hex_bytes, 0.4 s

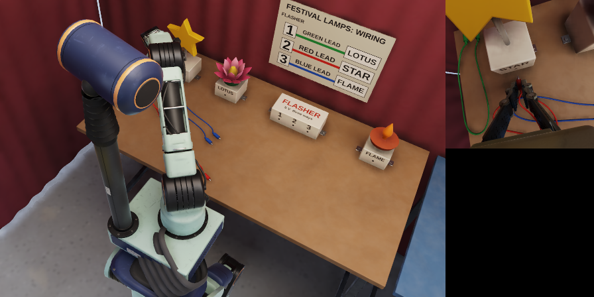R -122 1228 1335, 19 93 32, 87 -1 -50, 11. Base. Camera 1273, 5 78 62, 100 -7 0

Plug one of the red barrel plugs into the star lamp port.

80680080A80A7FF7F4FFF800800800
